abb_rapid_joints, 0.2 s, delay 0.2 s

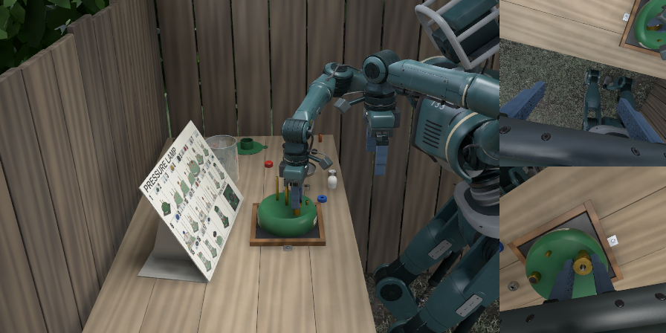R joints 98 -5 -104 66 -76 80 -98, 481 85 112, -1 0 -100, 24 97 0, 26. L joints -8 126 37 119 -46 93 -135, 314 273 332, 0 0 -100, 0 -100 0, 110. Torso joints 351. Base. Camera 536 1389 881, 5 -89 -45, -100 -3 -4
T_ROB_R: MoveAbsJ [98.2,-4.8,-103.8,65.5,-75.9,80.5,-98.0], vmax, fine, tool0;
T_ROB_R: g_MoveTo 26.4;
T_ROB_L: MoveAbsJ [-7.9,125.7,37.1,119.3,-46.5,92.6,-135.2], vmax, fine, tool0;
T_ROB_L: g_MoveTo 110.0;
Set_torso [350.8];
Set_base [0.0,0.0,0.0];

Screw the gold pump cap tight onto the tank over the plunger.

T_ROB_R: MoveAbsJ [97.2,-4.9,-104.4,65.5,-76.6,79.5,-97.9], vmax, fine, tool0;
T_ROB_R: g_MoveTo 15.4;
Set_base [0.2,-0.2,0.0];
